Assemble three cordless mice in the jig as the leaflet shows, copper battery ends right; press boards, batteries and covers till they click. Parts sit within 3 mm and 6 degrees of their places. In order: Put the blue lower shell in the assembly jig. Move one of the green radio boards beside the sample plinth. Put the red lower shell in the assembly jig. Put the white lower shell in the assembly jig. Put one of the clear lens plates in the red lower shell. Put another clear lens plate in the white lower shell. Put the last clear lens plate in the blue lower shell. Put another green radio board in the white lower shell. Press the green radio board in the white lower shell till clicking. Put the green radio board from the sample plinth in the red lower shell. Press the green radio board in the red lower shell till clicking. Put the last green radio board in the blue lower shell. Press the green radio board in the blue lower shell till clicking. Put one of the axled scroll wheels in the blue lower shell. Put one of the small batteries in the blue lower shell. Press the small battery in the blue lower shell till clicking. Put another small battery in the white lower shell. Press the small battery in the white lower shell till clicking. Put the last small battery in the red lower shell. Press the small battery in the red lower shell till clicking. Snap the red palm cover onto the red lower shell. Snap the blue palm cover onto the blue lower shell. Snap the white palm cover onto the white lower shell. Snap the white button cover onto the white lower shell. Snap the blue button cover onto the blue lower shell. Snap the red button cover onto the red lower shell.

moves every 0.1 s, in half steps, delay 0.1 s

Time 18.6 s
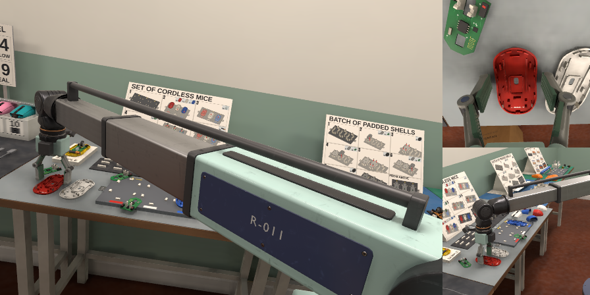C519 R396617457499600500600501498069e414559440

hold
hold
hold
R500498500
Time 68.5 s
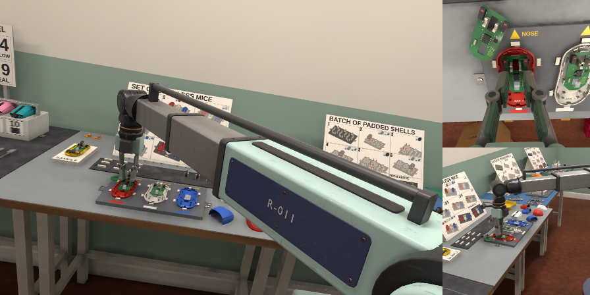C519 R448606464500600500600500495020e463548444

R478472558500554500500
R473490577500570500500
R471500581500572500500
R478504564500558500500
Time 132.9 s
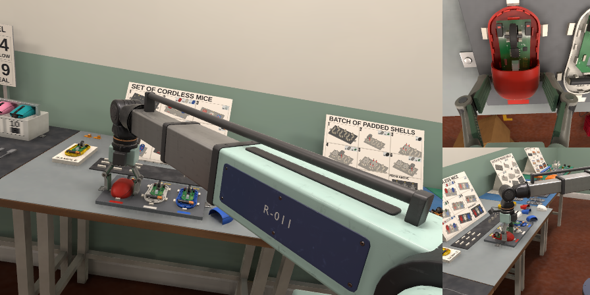C519 R448613451500600499600500497072e463555432

R502462501500498500500
R504444500500496500500
R520446497500482500500
R544464496500460500500
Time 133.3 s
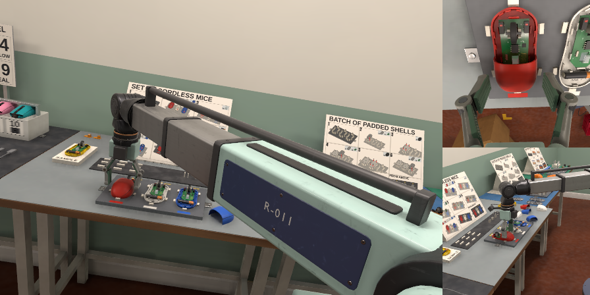C519 R448606451500600499600500499072e464548432

R576484492500432500500
R602496490499408502500
R620500488499394502500
R628500489500386500500
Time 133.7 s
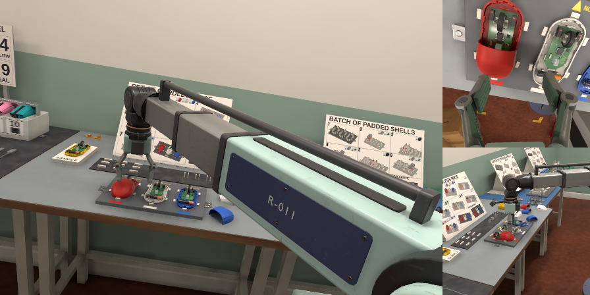C519 R462603450500600499592501540072e479546430

R628500489502384501500
R628500489502384501500
R628500489500384500500
R628500489501384498500
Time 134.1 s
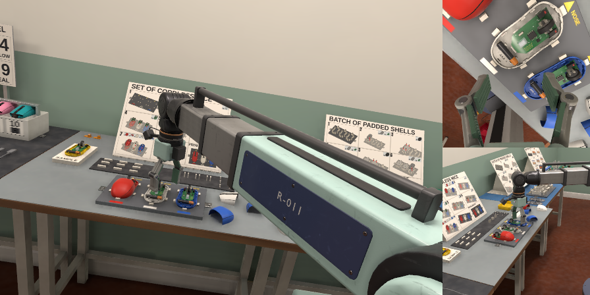C519 R485603448499600499545501590072e500546426

R629500487501382498500
R629500487503382499500
R625504487503388499500
R615512490501396498500
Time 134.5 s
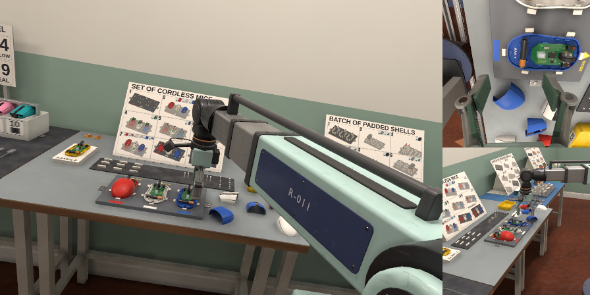C519 R507603446499600500475500597072e519546422

R591516492501416498500
R562516496500442500500
R533512498500468500500
hold
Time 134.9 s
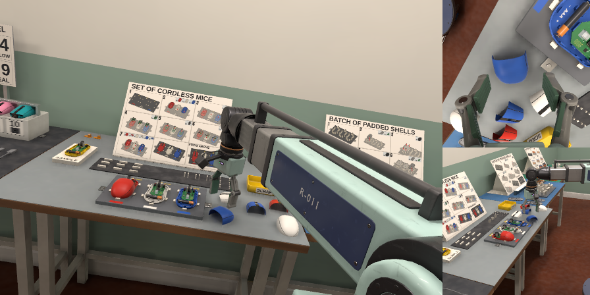C519 R522605444499600500434500575072e530548420

hold
hold
hold
R501512498
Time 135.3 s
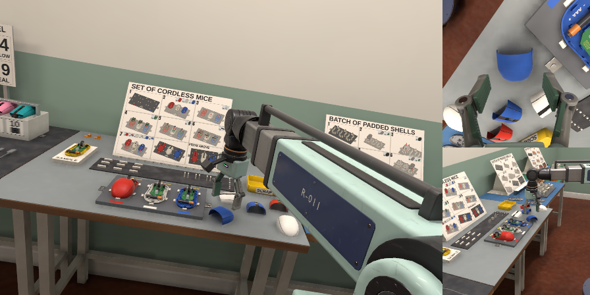C519 R523606444500600500431500573072e531548420

R501526498500498500500
R501542498
R500552500
R500548500
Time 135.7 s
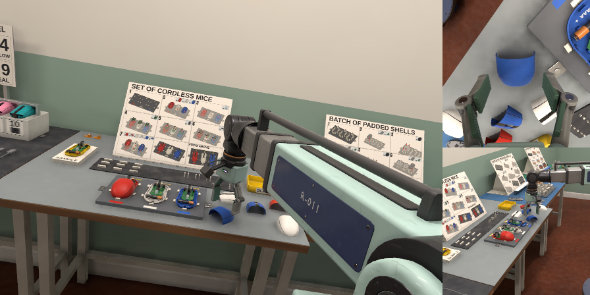C519 R524612444500600500431500572072e531553420

R500538500
R500520500
R500510500500500500475
hold
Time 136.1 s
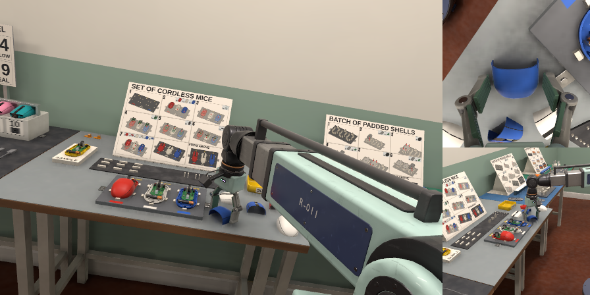C519 R524617444500600500431500572072e531558420

hold
hold
R500498500
R500486500
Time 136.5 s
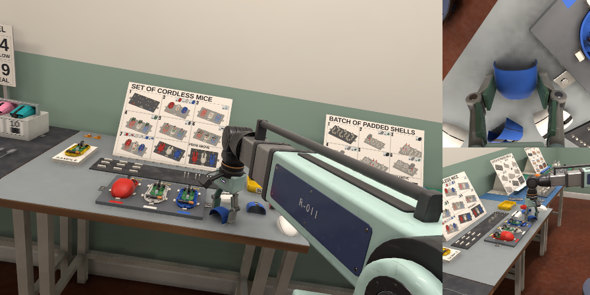C519 R524617444500600500431500572056e531558420

R497468501500504500500
R493442502500520500500
R483428504500540500500
R472438506500570500500
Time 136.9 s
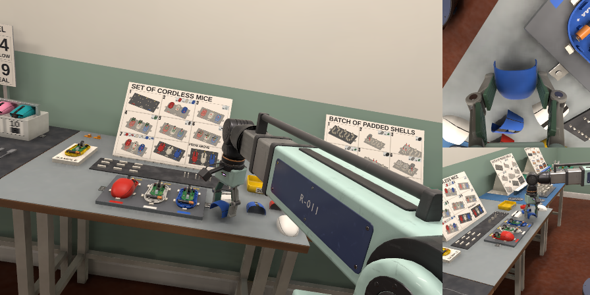C519 R522609444500600500439500579055e530551420

R460462508500594500500
R453486510500612500500
R451496511500618500500
R451498511500620500500
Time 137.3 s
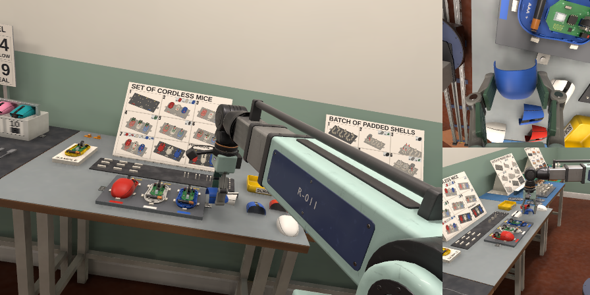C519 R515604446500600500496500600055e523547422

R451500511500620500500
R449500511499620502500
R451500511499620502500
R451500511499620502500
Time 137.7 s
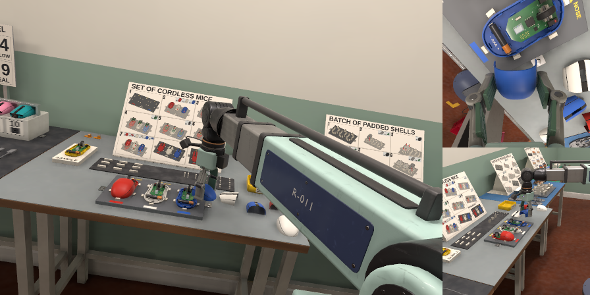C519 R506604448500600500563500577055e516547425

R451500511500620500500
R453502510500614500500
R459504508500602500500
R470508506500576500500
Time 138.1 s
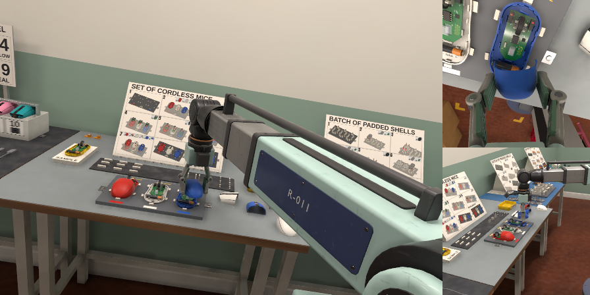C519 R498604450500600500598500519055e508547427

R481510504500548500500
R490508503
R497504501499508502500
hold
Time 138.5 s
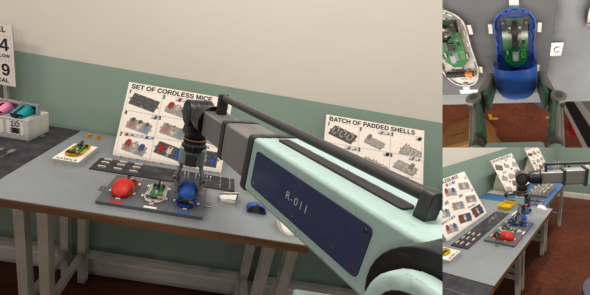C519 R495606450500600500600500498056e506548428

hold
hold
R500512500498500499500
R499524502498502499500
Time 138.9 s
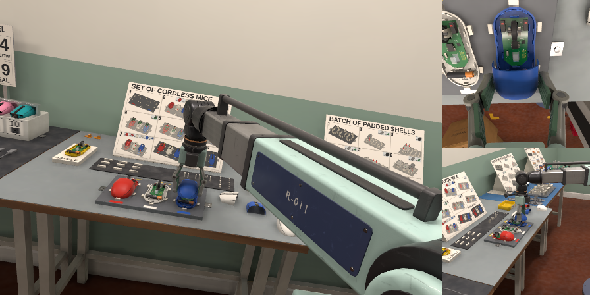C519 R496606450500600499600500498060e506548428

R499534502
R499536502
R500532500498500499500
R500528500
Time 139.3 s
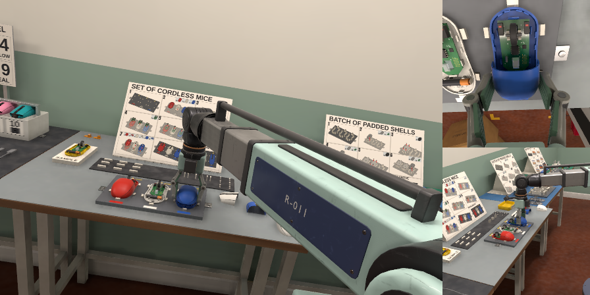C519 R496612451500600499600500497061e506554429

R500524500
R501522498
hold
hold
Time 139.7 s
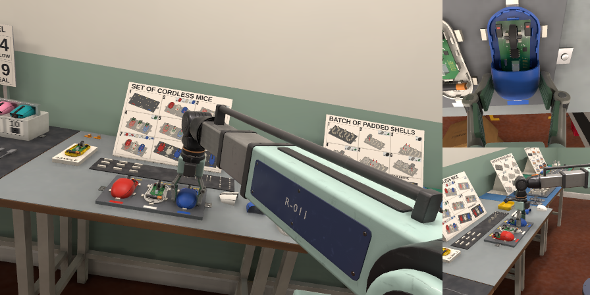C519 R496613451500600499600500497061e506555429

R500510500
R500502500
R500500500
hold
R500500500500500500500
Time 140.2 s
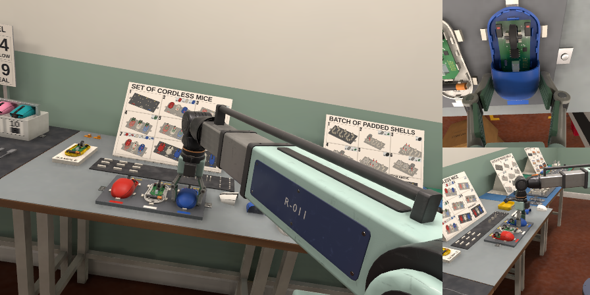C519 R496613451500600498600500497061e506555429

hold
hold
R500500500500500500511
hold
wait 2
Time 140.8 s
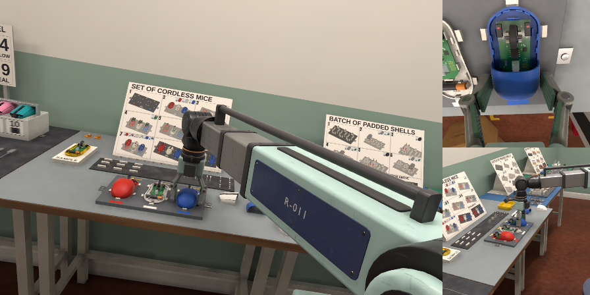C519 R496613451500600499600500497072e506555429

R500498500
R500486500
R500472500
R505452498
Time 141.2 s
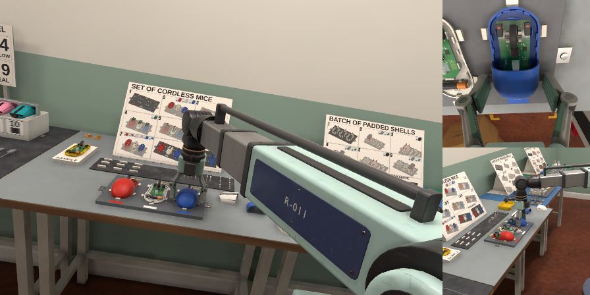C519 R496611451500600499600500497072e506553429

R514444497
R541454492
R574476490
R611492484500502500500
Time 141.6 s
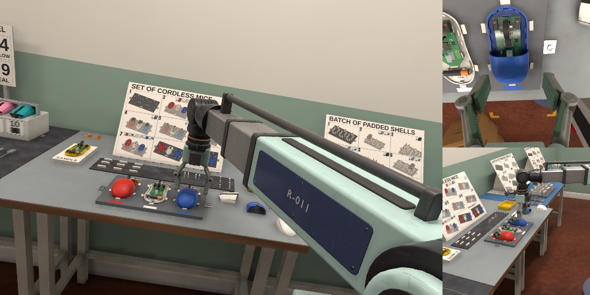C519 R502603449500600499600500497072e512546427

R633498482
R645500478
R649500480501502498500
R649500480
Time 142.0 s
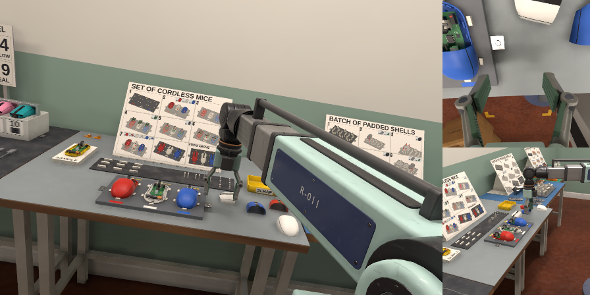C519 R526603446499600499600501496072e533546423

R649500480503502499500
R650500478
R648502477501502498500
R638506480501502498500
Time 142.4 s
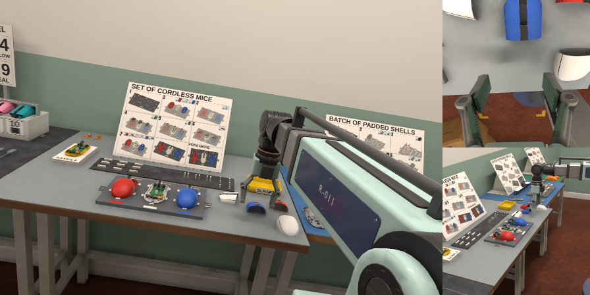C519 R552603442499600500600501495072e555546417

R624512483
R590514487501502498500
R557514492
R525510497
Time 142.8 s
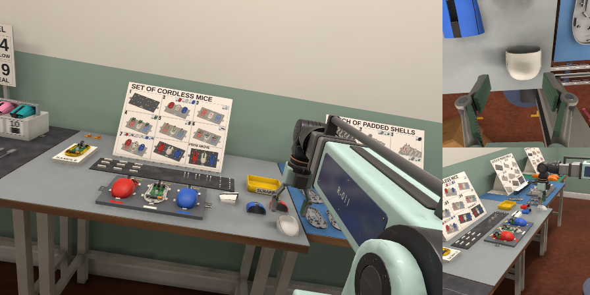C519 R570605439499600500600501494072e569548414

R509506499
hold
hold
hold
R500512500
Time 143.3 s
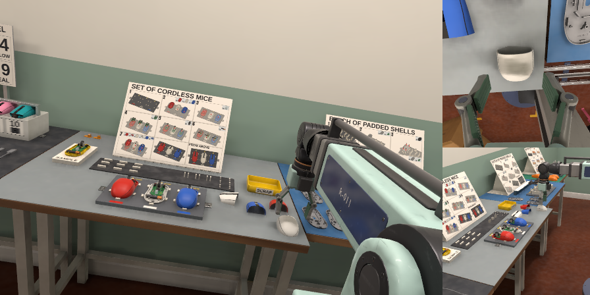C519 R571606439500600500600500494072e570548414

R500524500
R500542500
R500550500500498500500
R500548500
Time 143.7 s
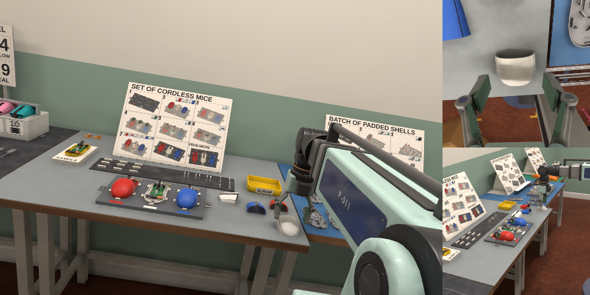C519 R571612439500600500600500494072e570553414

R500538500
R500522500
R500510500500500500475
hold
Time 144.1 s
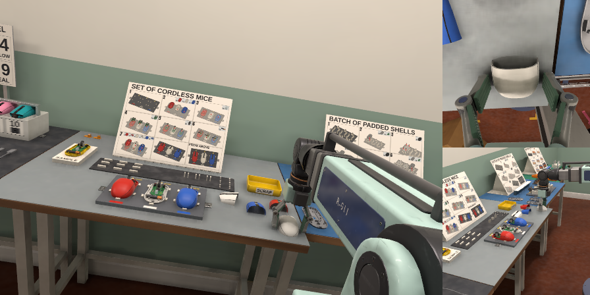C519 R571617439500600500600500494070e570557414

hold
hold
R500498500
R500486500
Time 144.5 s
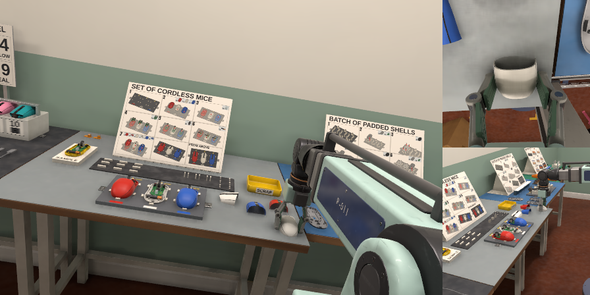C519 R571617439500600500600500494055e570557414

R496470500
R475442503
R448422506
R410428511
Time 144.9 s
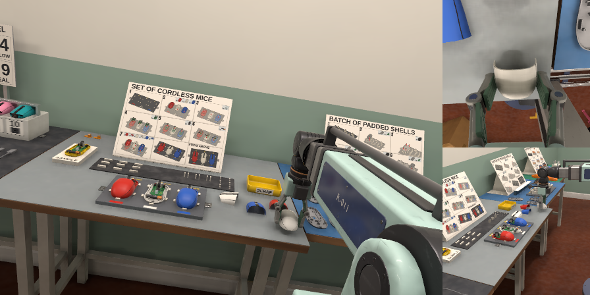C519 R567609440500600500600500494055e567550415

R380450512500498500500
R359478515
R351492516499498502500
R348498517499498502500
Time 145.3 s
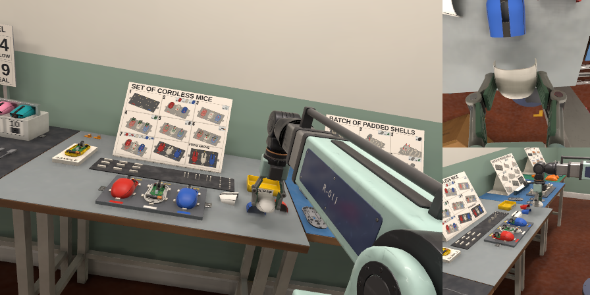C519 R545602442501600500600499495055e548545417

R348500517
R348500517499498502500
R348502517499498502500
R348502517499496502500
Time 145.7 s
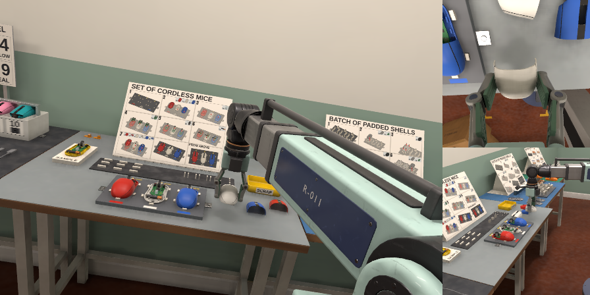C519 R518602445501600500600499496055e526545422

R346502516
R348500517
R350502518501498503500
R359510517
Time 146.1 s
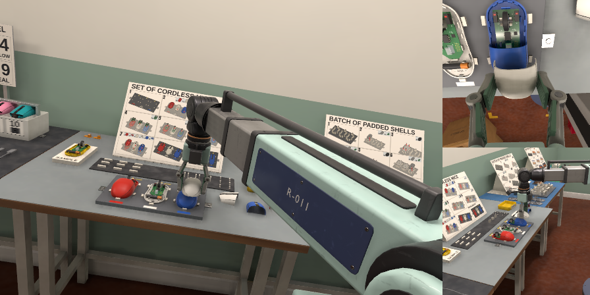C519 R492602449501600500600499498055e503545426

R373518514
R407520509500498500500
R442516506
R473510503
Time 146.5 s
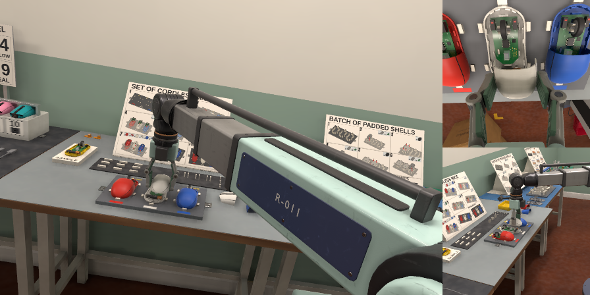C519 R473605451501600500600499499055e486548429

hold
hold
hold
hold
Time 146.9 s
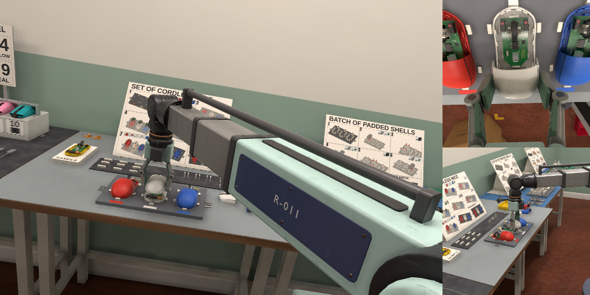C519 R472606451500600500600500499059e485548430

R500510500
R500522500
R500532500
R500536500
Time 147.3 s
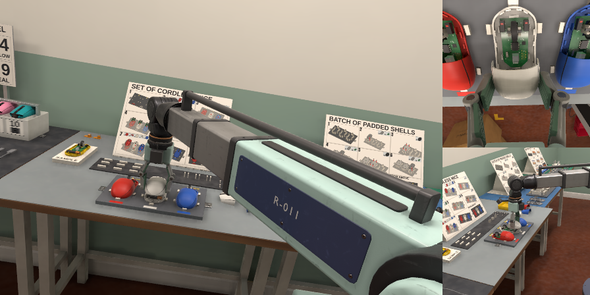C519 R472609451500600500600500499060e485551430

R500532500
R500528500
R500524500
R500522500
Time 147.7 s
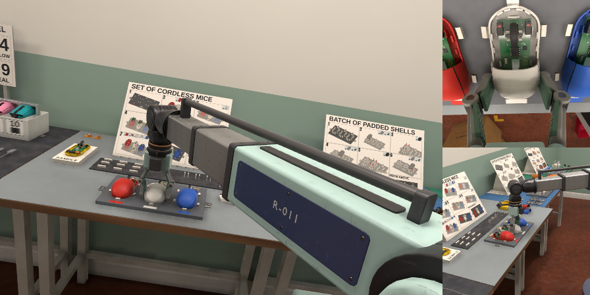C519 R472613451500600500600500499061e485555430

R500524500
R500520500
R500510500
R500500500498502499500
